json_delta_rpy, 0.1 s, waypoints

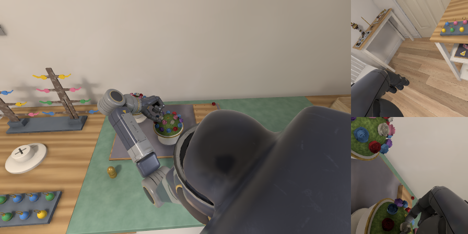R 395 -501 141, -52 -26 -81, 25 -96 15, 7, tips 15 30 124, 15 61 125, 7 44 70, -9 41 63, -21 39 56. L 422 443 294, 0 0 -100, -100 0 0, 96, tips 15 12 123, 21 -106 124, 4 -106 125, -13 -107 122, -28 -104 102. Base. Head -60 43. Camera 74 -71 639, 36 -63 -68, -87 -50 0

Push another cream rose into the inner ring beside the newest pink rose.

{"right": {"position": {"x": -0.8, "y": 1.0, "z": -0.1}, "rotation": {"roll": 0.2, "pitch": -0.7, "yaw": -0.1}, "grip": 0.06, "thumb": {"thumb_x": 0.7, "thumb_y": 1.5, "thumb_z": 0.1}, "index": {"index_x": -0.1, "index_y": -1.6, "index_z": -0.5}, "middle": {"middle_x": 0.0, "middle_y": -0.1, "middle_z": -0.2}, "ring": {"ring_x": 0.0, "ring_y": 0.1, "ring_z": -0.2}, "little": {"little_x": 0.4, "little_y": -0.1, "little_z": 0.5}}, "left": {"position": {"x": -0.1, "y": -0.3, "z": 0.2}, "rotation": {"roll": 0.0, "pitch": -0.1, "yaw": 0.0}}, "base": {"forward": 0.1, "left": 0.2, "turn_left": 0.0}, "head": {"pan": 0.2, "tilt": 0.0}}
